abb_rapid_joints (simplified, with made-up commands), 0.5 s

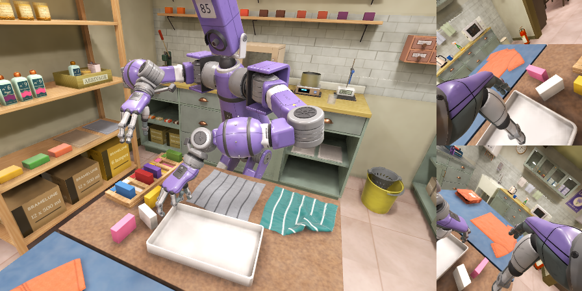R joints 109 27 -75 111 51 -71 51, 527 54 1118, 23 10 -97, 81 53 25, 96, tips 15 -12 123, 24 105 124, 6 106 125, -10 41 66. L joints 106 62 -102 118 43 -60 72, 502 220 935, 0 0 -100, -100 0 0, 92, tips 15 7 125, 24 -101 125, 7 -100 125, -10 -40 66. Torso joints 461. Base. Camera 818 714 1449, -63 -63 -46, -72 69 4
T_ROB_R: MoveAbsJ [108.6,27.0,-75.3,110.7,50.7,-71.3,51.5], v10, fine, tool0;
T_ROB_R: g_MoveTo 96.0;
T_ROB_R: Set_thumb [15.1,-12.3,123.0];
T_ROB_R: Set_index [23.9,105.4,124.3];
T_ROB_R: Set_middle [6.1,106.3,125.3];
T_ROB_R: Set_ring [-10.1,40.6,66.1];
T_ROB_L: MoveAbsJ [106.4,62.0,-101.7,118.4,43.1,-60.4,71.9], v10, fine, tool0;
T_ROB_L: g_MoveTo 92.0;
T_ROB_L: Set_thumb [15.1,6.6,124.7];
T_ROB_L: Set_index [23.9,-100.6,125.3];
T_ROB_L: Set_middle [6.8,-100.3,125.4];
T_ROB_L: Set_ring [-9.9,-40.1,66.0];
Set_torso [460.6];
Set_base [0.0,0.0,0.0];

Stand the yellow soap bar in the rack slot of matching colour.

T_ROB_R: MoveAbsJ [109.3,24.2,-75.2,113.2,56.6,-87.1,65.0], v100, fine, tool0;
T_ROB_R: Set_thumb [14.9,-12.0,123.1];
T_ROB_R: Set_index [23.1,105.6,124.2];
T_ROB_R: Set_middle [5.9,106.3,125.3];
T_ROB_R: Set_ring [-10.1,40.6,66.0];
T_ROB_L: g_MoveTo 92.4;
T_ROB_L: Set_thumb [15.2,6.7,124.8];
T_ROB_L: Set_index [23.5,-100.6,126.1];
T_ROB_L: Set_middle [6.7,-100.4,125.4];
T_ROB_L: Set_ring [-10.2,-40.2,66.1];
Set_base [-0.2,0.0,0.0];
